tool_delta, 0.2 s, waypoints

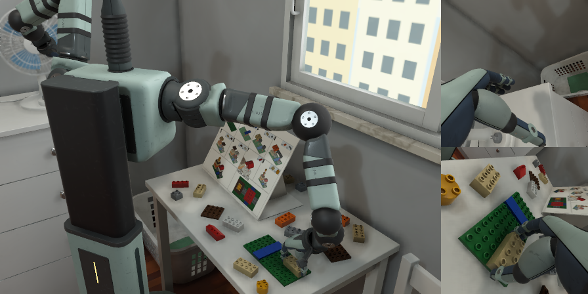R 193 769 847, 4 100 5, -55 -2 84, 57, tips 12 5 105, 19 75 107, 4 74 104, -8 36 47. L -566 388 1424, 0 100 0, -41 0 -91, 81, tips 13 10 103, 18 -89 104, 3 -90 105, -11 -90 102. Base. Camera 792, -1 43 90, 100 1 0

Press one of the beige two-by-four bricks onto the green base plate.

R500499507503500501485t501522498i500492501m500488499r500500500 L502499499500500500500 B500500500
